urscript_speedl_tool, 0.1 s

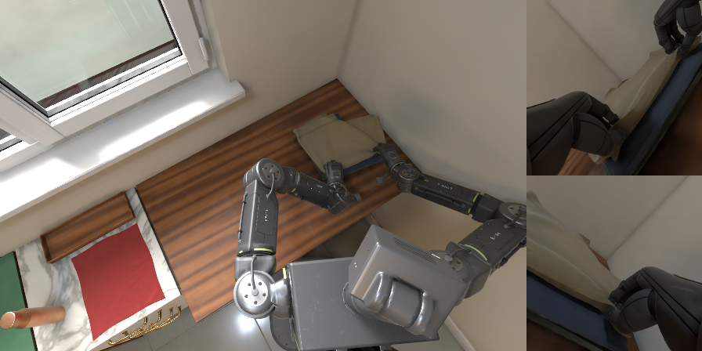R 403 1019 493, -7 90 42, -17 -43 89, 2, tips 13 37 102, 18 52 106, 3 51 106, -10 47 101, -23 44 92. L 228 1020 426, 3 90 43, -6 43 -90, 0, tips 21 -40 101, 19 -54 106, 3 -50 105, -11 -45 102, -24 -45 92. Base. Camera 1068, -5 93 37, 100 5 0

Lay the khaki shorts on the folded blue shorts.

speedl(in_tool([0.000, 0.000, 0.000, 0.00, 0.00, 0.00]), a=5) # right
rq_move(255) # right
set_thumb([0.000, 0.000, 0.000]) # right
set_index([-0.004, -0.009, 0.000]) # right
set_middle([0.000, 0.000, 0.000]) # right
set_ring([0.000, 0.000, 0.000]) # right
set_little([0.000, 0.000, 0.000]) # right
speedl(in_tool([0.004, 0.004, 0.002, 0.00, 0.00, 0.00]), a=5) # left
rq_move(255) # left
set_thumb([0.000, 0.000, 0.000]) # left
set_index([0.000, 0.000, 0.000]) # left
set_middle([0.000, 0.000, 0.000]) # left
set_ring([0.000, 0.000, 0.000]) # left
set_little([0.000, 0.000, 0.000]) # left
set_base([0.000, 0.000, 0.00])
